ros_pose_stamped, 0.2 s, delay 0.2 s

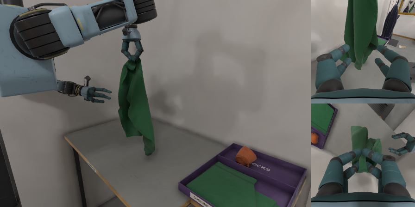R 482 -28 552, 0 0 -100, -57 82 0, 0, tips 19 -10 128, 19 5 128, -19 9 129, -19 -10 129. L 403 133 351, 56 -80 -21, -82 -57 0, 61, tips 18 39 131, 19 -38 131, -19 -38 131, -19 38 131. Base. Camera -54 -747 574, 66 70 -27, 72 -69 -3
right_pose: {position: {x: 0.4825, y: -0.0282, z: 0.5515}, orientation: {x: 0.299, y: -0.954, z: 0.001, w: 0.000}}
right_gripper: {position: 0.0000}
right_thumb: {thumb_x: 0.0187, thumb_y: -0.0098, thumb_z: 0.1284}
right_index: {index_x: 0.0186, index_y: 0.0053, index_z: 0.1275}
right_middle: {middle_x: -0.0186, middle_y: 0.0086, middle_z: 0.1291}
right_ring: {ring_x: -0.0186, ring_y: -0.0101, ring_z: 0.1295}
left_pose: {position: {x: 0.4029, y: 0.1325, z: 0.3511}, orientation: {x: 0.690, y: -0.359, z: 0.556, w: 0.292}}
left_gripper: {position: 0.0610}
left_thumb: {thumb_x: 0.0184, thumb_y: 0.0387, thumb_z: 0.1312}
left_index: {index_x: 0.0186, index_y: -0.0385, index_z: 0.1312}
left_middle: {middle_x: -0.0186, middle_y: -0.0380, middle_z: 0.1310}
left_ring: {ring_x: -0.0186, ring_y: 0.0381, ring_z: 0.1310}
base: {forward: 0.0000, left: 0.0000, turn_left: 0.000}

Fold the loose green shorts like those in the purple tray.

right_pose: {position: {x: 0.4816, y: -0.0301, z: 0.5530}, orientation: {x: 0.298, y: -0.954, z: 0.001, w: -0.001}}
right_gripper: {position: 0.0005}
right_thumb: {thumb_x: 0.0185, thumb_y: 0.0029, thumb_z: 0.1224}
right_index: {index_x: 0.0186, index_y: -0.0133, index_z: 0.1166}
right_middle: {middle_x: -0.0186, middle_y: -0.0145, middle_z: 0.1158}
right_ring: {ring_x: -0.0186, ring_y: 0.0135, ring_z: 0.1163}
left_pose: {position: {x: 0.4023, y: 0.1311, z: 0.3514}, orientation: {x: 0.690, y: -0.359, z: 0.556, w: 0.292}}
left_gripper: {position: 0.0615}
left_thumb: {thumb_x: 0.0184, thumb_y: 0.0382, thumb_z: 0.1312}
left_index: {index_x: 0.0186, index_y: -0.0389, index_z: 0.1312}
left_middle: {middle_x: -0.0186, middle_y: -0.0384, middle_z: 0.1310}
left_ring: {ring_x: -0.0186, ring_y: 0.0382, ring_z: 0.1310}
base: {forward: 0.0002, left: -0.0001, turn_left: 0.000}
